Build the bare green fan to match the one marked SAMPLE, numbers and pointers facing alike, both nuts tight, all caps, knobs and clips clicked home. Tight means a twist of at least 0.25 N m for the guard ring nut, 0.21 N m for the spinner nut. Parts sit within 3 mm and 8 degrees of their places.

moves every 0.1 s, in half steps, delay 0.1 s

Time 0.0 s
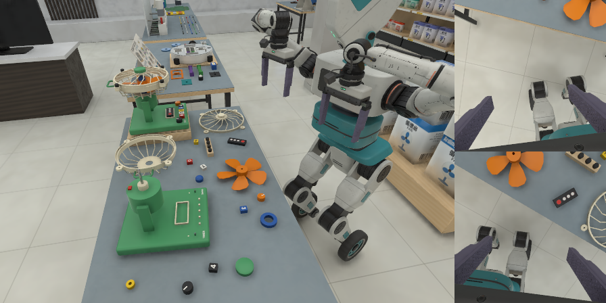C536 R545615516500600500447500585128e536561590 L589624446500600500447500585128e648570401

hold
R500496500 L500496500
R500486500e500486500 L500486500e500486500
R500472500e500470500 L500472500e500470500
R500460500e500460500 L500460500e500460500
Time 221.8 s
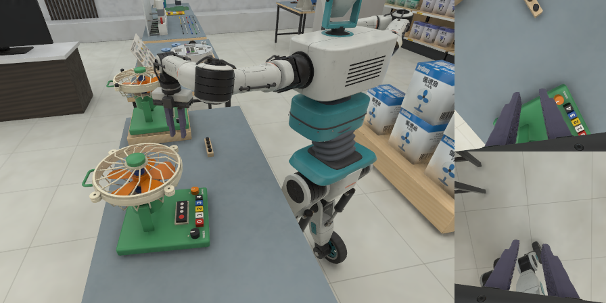C536 R614638585500600500600500494038e688563575 L451638464501600500598499479032e485559398

L539594581501474502500
L543592583500474500500
L546586587500474500500
L549576591501474502500
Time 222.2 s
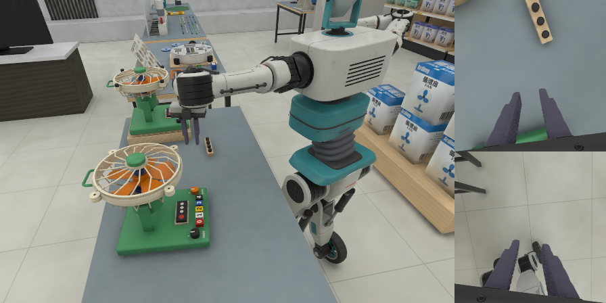C536 R614638585500600500600500494038e688563575 L461658482500600499600500499032e473570411

L554562597503474500500
L551552594503476500500
L541546574500482500500
L527536547500490500500
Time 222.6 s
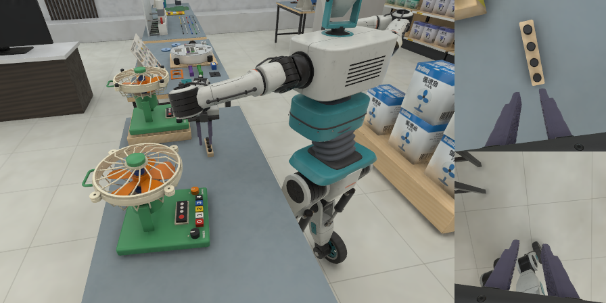C536 R614638585500600500600500494038e688563575 L471671501500600499599500516032e465586429

L512518523
hold
hold
hold
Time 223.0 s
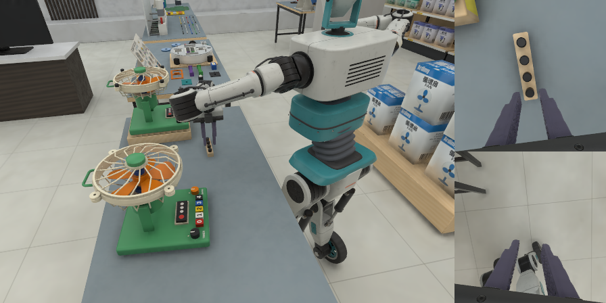C536 R614638585500600500600500494038e688563575 L473673504500600500598500517032e465589432

L500500500500498500500
L499506498
L499526498500498500500
L499540498500496500500
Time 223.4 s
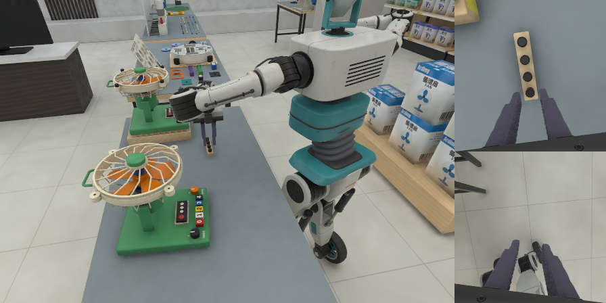C536 R614638585500600500600500494038e688563575 L473675504500600500598500519032e465589432

L499540498e499506506
L500528500
L500512500
hold
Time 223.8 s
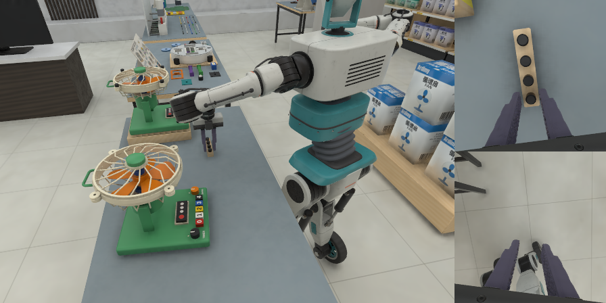C536 R614638585500600500600500494038e688563575 L473682504500600500598500520032e465591433

hold
L500500500500500500468
hold
hold
hold
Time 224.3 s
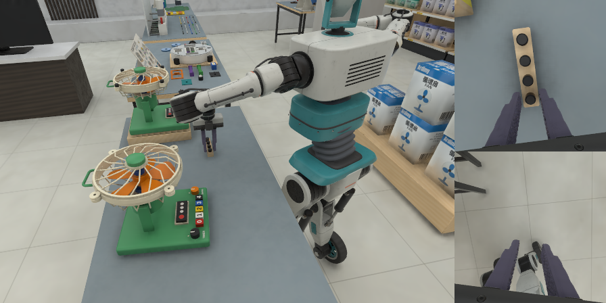C536 R614638585500600500600500494038e688563575 L473682504500600500598500520017e465591433

hold
hold
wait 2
L500478500
L496452495
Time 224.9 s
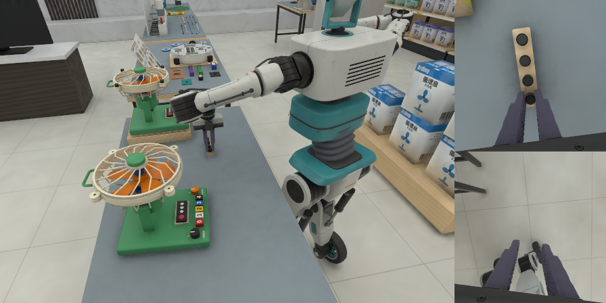C536 R614638585500600500600500494038e688563575 L473680504500600500598500520016e465590433

L479428478500496500500
L459414458500492500500
L441416436499484498500
L429424423499480498500
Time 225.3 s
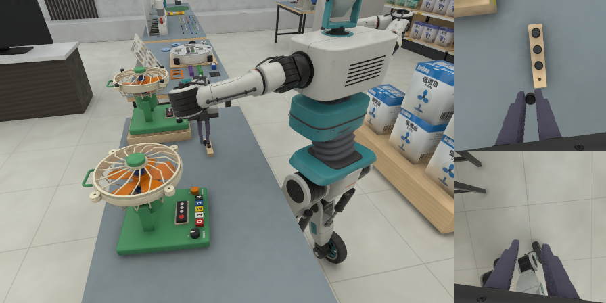C536 R614638585500600500600500494038e688563575 L465663495500600500596500526016e467579422

L425428418500478500500
L424428417500478500500
L424430417497478500500
L423430418497476500500e534470458
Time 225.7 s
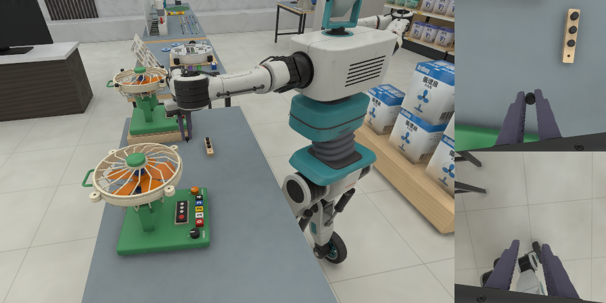C536 R614638585500600500600500494038e688563575 L448647477500600500591500542016e475566408

L423428418498476501500e530480466
L424428417500478500500e522486476
L423430418498478501500
L424430419498478501500
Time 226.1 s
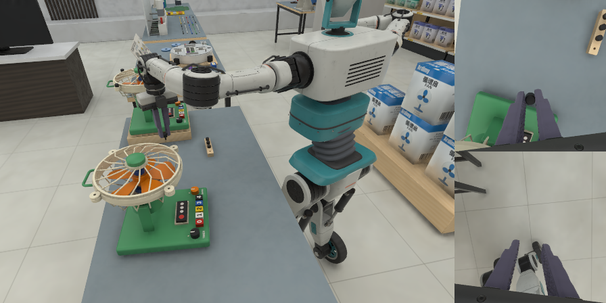C536 R614638585500600500600500494038e688563575 L431631459501600500582499557016e480563402

L424428419498478501500
L423430418498478501500
L420434415497478502500
L419442416497478502500
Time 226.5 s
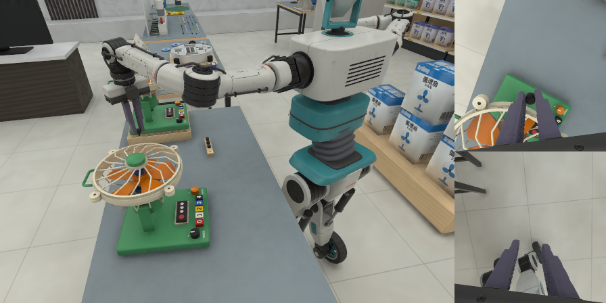C536 R614638585500600500600500494038e688563575 L414615440500600501571499570016e478564405

L424472419497482502500
L435504431496488501500
L461524459496494501500
L486532488
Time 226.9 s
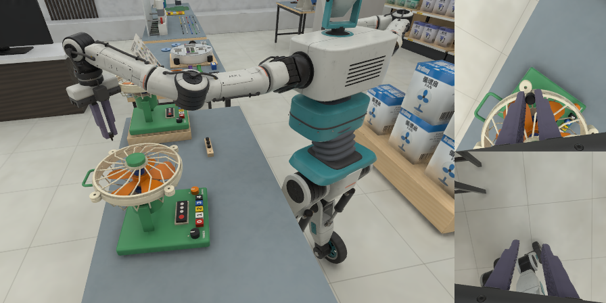C536 R613638585500600500600500494038e688563575 L401613427501600501564498577016e471569414

L498518497
L500506500
hold
hold
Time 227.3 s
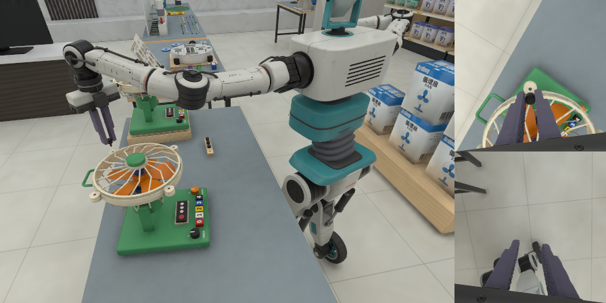C536 R614638585500600500600500494038e688563575 L401616426500600499564500577016e472568413

L497514502
L497528502
L498528501502498499500
L500522500
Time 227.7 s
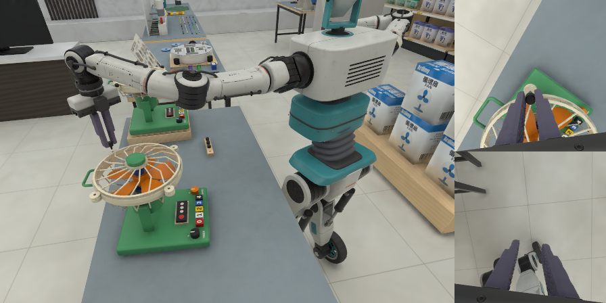C536 R614638585500600500600500494038e688563575 L401620427501600500564500577016e472568412

L500526500501500502500
L500532500
L500526500
L498518501
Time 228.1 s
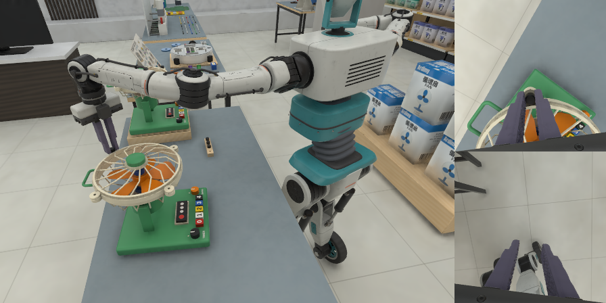C536 R614638585500600500600500494038e688563575 L401625426500600501563500577016e474567410

L498518501
hold
hold
L497506502
L497496502
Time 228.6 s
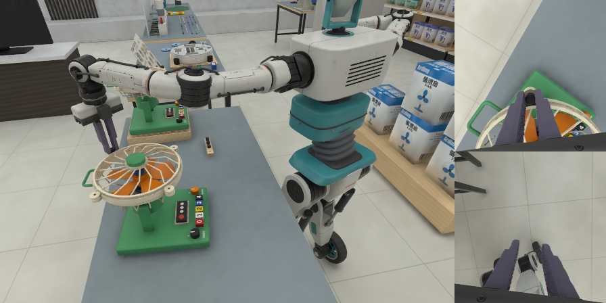C536 R614638585500600500600500494038e688563575 L401625426500600500563500577016e474567410

L498494501
hold
L498496501
hold
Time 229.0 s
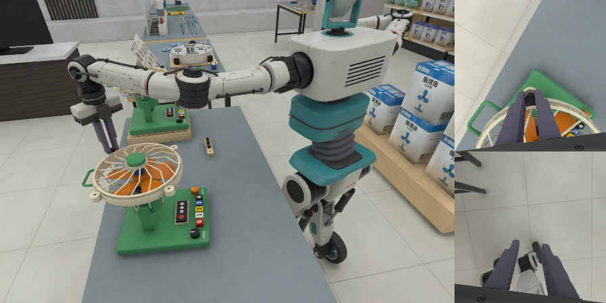C536 R614638585500600500600500494038e688563575 L401625426500600500563500577016e473567410

L497498502
hold
hold
L497498502500500500510
L497498502500500500509
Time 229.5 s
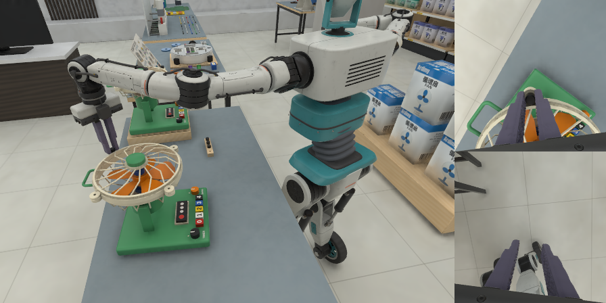C536 R614638585500600500600500494038e688563575 L401625426501600500563500577016e473567411

hold
hold
hold
hold
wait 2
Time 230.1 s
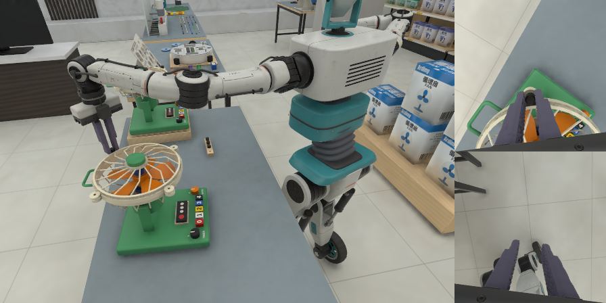C536 R614638585500600500600500494038e688563575 L400625427500600500563500577025e473568411

L500488500
L500466500
L515456517501502502500
L540458548501506502500
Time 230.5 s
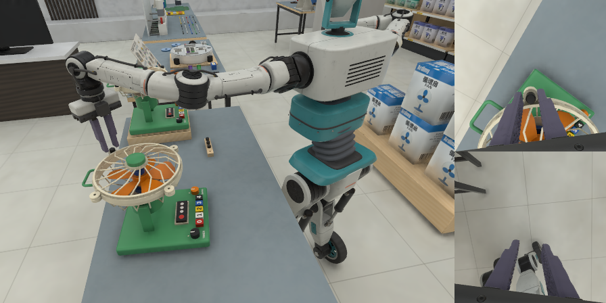C536 R614638585500600500600500494038e688563575 L400621427500600500563500577025e472568412

L561478570501512502507
L570516583503516500500
L571552584504520499500
L565574579506520498500
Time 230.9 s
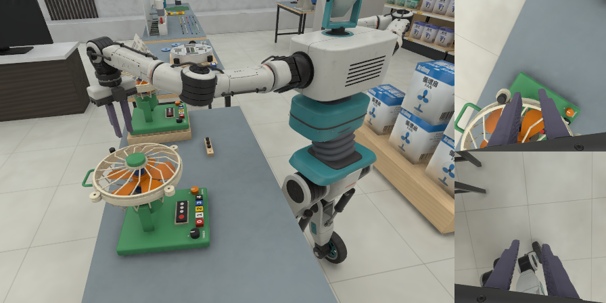C536 R614638585500600500600500494038e688563575 L414619443498600501571500571032e480562404

L561584574506520498500
L560588572504522499500
L560588572506522501500
L559588571506520501500
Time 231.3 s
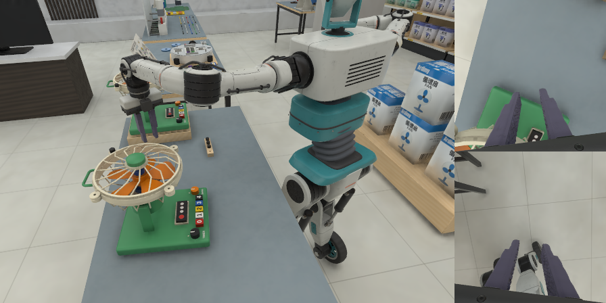C536 R614638585500600500600500494038e688563575 L426635457499600504580499560032e480562402

L560584572506520501500
L564578577506522501500
L567564582506522501500
L574550587504520502500
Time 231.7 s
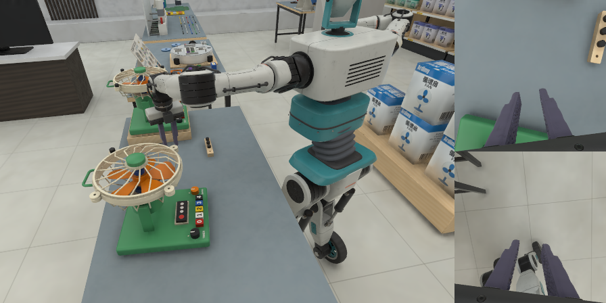C536 R614638585500600500600500494038e688563575 L441655475499600508590498545032e475566408

L576540591505520504500
L576536593505520504500
L576536593504520502500
L577536592504520502500
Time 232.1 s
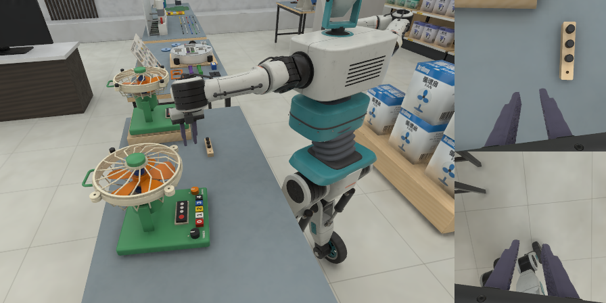C536 R614638585500600500600500494038e688563575 L456663493498599511595499532032e470573415

L566534580504518502500
L552534561504514502500e484540553
L532526536501508502500
L512510516
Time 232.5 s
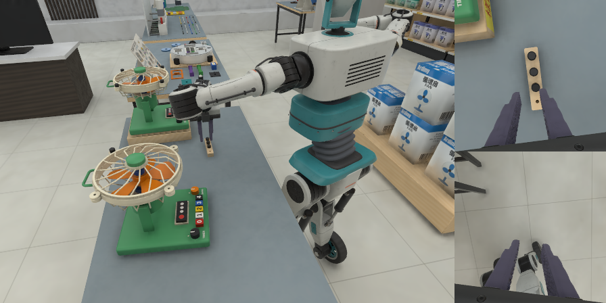C536 R614638585500600500600500494038e688563575 L471672511498599513598500518032e465586431

hold
hold
hold
hold
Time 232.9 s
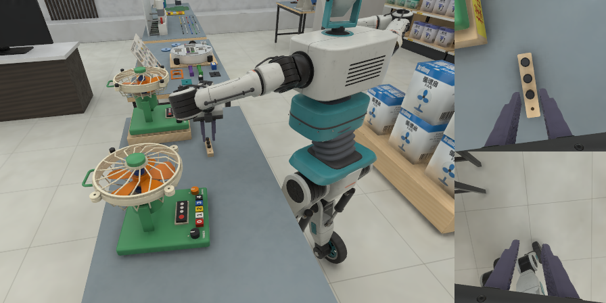C536 R614638585500600500600500494038e688563575 L472672512497599513598500518032e464587431

L499522498502498499500
L498542497500494500500
L499544498
L500532500
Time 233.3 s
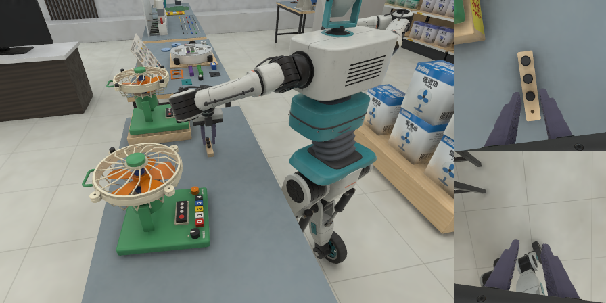C536 R614638585500600500600500494038e688563575 L471678512497599513598500521032e465588431

L500518500
hold
hold
L500500500500500500468
hold
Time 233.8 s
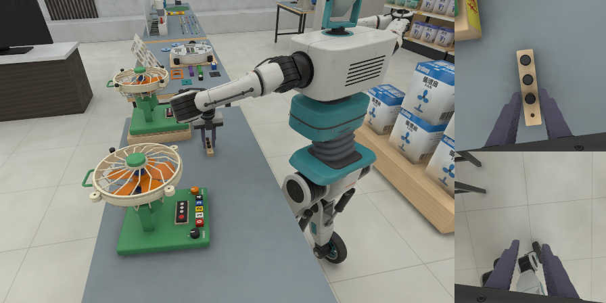C536 R614638585500600500600500494038e688563575 L471682512497599513598500521032e465590432

hold
hold
hold
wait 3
L500476500
